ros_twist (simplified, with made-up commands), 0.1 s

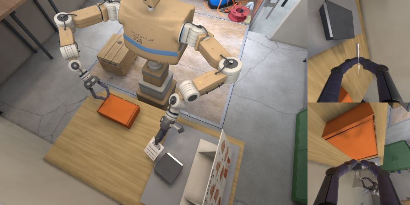R 497 -84 1021, 14 66 -73, -92 36 14, 9, tips 0 -13 146, 0 12 146. L 604 326 1053, 77 -8 -63, 61 -18 77, 0, tips 0 6 145, 0 -6 146. Base. Camera 741 411 1833, -37 -23 -90, -46 89 -4

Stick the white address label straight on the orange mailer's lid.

right_twist: {linear: {x: 0.000, y: 0.000, z: 0.000}, angular: {x: 0.00, y: 0.00, z: 0.00}}
right_gripper: {position: 0.009}
right_thumb: {thumb_x: 0.000, thumb_y: 0.000, thumb_z: 0.000}
right_index: {index_x: 0.000, index_y: 0.000, index_z: 0.000}
left_twist: {linear: {x: -0.059, y: -0.261, z: -0.010}, angular: {x: -0.06, y: -0.06, z: -0.26}}
left_gripper: {position: 0.000}
left_thumb: {thumb_x: 0.000, thumb_y: 0.000, thumb_z: 0.000}
left_index: {index_x: 0.000, index_y: 0.000, index_z: 0.000}
cmd_vel: {linear: {x: 0.000, y: 0.000}, angular: {z: 0.00}}
